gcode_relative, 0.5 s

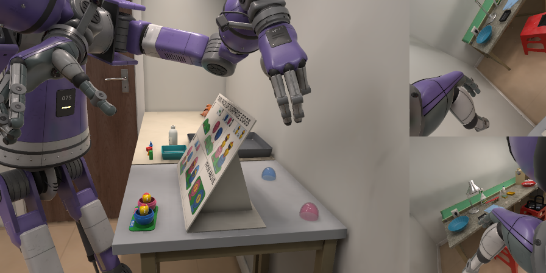R 427 -242 328, 73 -9 -67, -13 -99 0, 96, tips 15 -12 123, 21 106 124, 4 106 125, -13 107 122. L 603 64 312, 18 30 -94, -55 82 16, 60, tips 15 -9 124, 23 -84 125, 6 -84 126, -10 -40 66. Base. Camera 779 -461 408, -53 80 -27, 83 55 1

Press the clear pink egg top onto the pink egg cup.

T2 G91 G1 X-9.2 Y38.2 Z-76.6 A-2.1 B7.1 C-18.1 S60.1
